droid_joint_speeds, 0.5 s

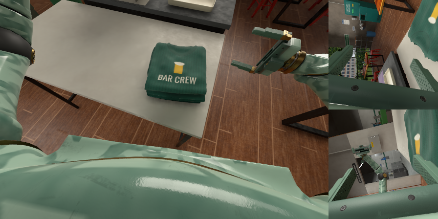R joints 41 60 -33 98 -46 57 -9, 534 -220 223, 33 94 -3, 0 -3 -100, 110. L joints 84 38 -33 62 150 -103 64, 628 223 378, 18 -94 -30, 0 30 -95, 110. Torso joints 276. Base. Head 8 66. Camera 151 8 487, 40 6 -91, 14 -99 0

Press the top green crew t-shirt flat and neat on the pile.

[0.01, -0.05, -0.11, 0.27, -0.07, -0.22, 0.18, 0.00, -0.46, 0.14, 0.11, 0.78, -0.18, 0.50, 0.05, 0.00, 0.000, 0.000, 0.000, 0.000, 0.00, 0.00]
